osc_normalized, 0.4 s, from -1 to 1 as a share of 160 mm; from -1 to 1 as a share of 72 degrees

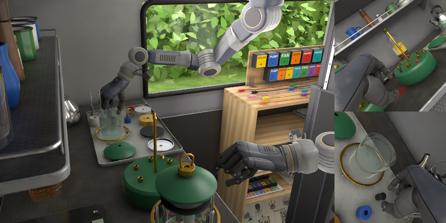R 526 -479 50, 2 -14 -99, 99 16 0, 15, tips 15 26 124, 15 68 125, 6 43 74, -10 40 66, -21 39 60. L 460 88 88, 53 -37 -76, -62 44 -64, 16, tips 15 -25 124, 15 -69 126, 6 -44 74, -10 -40 66, -21 -39 60. Base. Camera 858 524 503, -45 -80 -40, -87 50 0

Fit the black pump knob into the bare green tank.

[0.002, -0.001, -0.104, 0.000, 0.000, 0.000, 0.68, 0.000, 0.000, 0.000, 0.000, 0.000, 0.000, 0.000, 0.000, 0.000, 0.000, 0.000, 0.000, 0.000, 0.000, 0.000, 0.000, 0.004, -0.001, 0.000, 0.000, 0.000, 0.65, 0.000, 0.000, 0.000, 0.000, 0.000, 0.000, 0.000, 0.000, 0.000, 0.000, 0.000, 0.000, 0.000, 0.000, 0.000, 0.000, 0.000, 0.000]
